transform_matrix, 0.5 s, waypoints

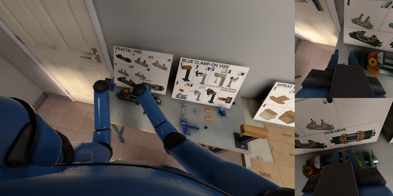R 621 148 992, 63 3 -78, 1 -100 -3, 29. L 576 388 1028, 63 22 -74, 8 -97 -22, 34. Base. Camera 98 16 1716, 52 12 -84, 22 -97 0
right matrix: 0.777 0.012 0.630 0.621 -0.008 -1.000 0.029 0.148 0.630 -0.027 -0.776 0.992; gripper: 0.029
left matrix: 0.771 0.081 0.632 0.576 -0.079 -0.972 0.221 0.388 0.632 -0.220 -0.743 1.028; gripper: 0.034
base: 0.000 0.000 0.000

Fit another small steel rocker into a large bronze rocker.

right matrix: 0.777 0.012 0.630 0.621 -0.008 -1.000 0.029 0.148 0.630 -0.027 -0.776 0.983; gripper: 0.000
left matrix: 0.771 0.081 0.632 0.576 -0.079 -0.972 0.221 0.387 0.632 -0.220 -0.743 1.028
